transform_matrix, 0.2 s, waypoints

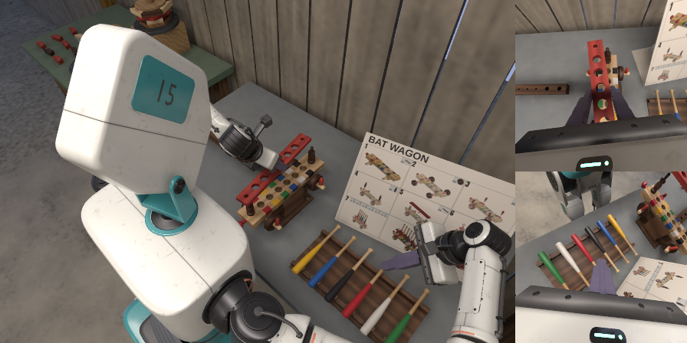R 413 -320 151, -21 49 -84, 70 68 22, 0. L 446 94 204, 55 5 -83, 11 -99 2, 44. Base. Camera -34 -402 987, 41 50 -76, 71 -70 -9
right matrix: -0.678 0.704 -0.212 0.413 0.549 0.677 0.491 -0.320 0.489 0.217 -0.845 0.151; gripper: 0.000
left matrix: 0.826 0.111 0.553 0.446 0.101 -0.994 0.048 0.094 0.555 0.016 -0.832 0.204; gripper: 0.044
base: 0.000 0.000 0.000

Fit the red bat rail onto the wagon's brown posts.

right matrix: -0.679 0.703 -0.211 0.413 0.548 0.676 0.492 -0.320 0.489 0.218 -0.845 0.152
left matrix: 0.822 0.017 0.569 0.451 0.016 -1.000 0.006 0.081 0.569 0.004 -0.822 0.202; gripper: 0.034
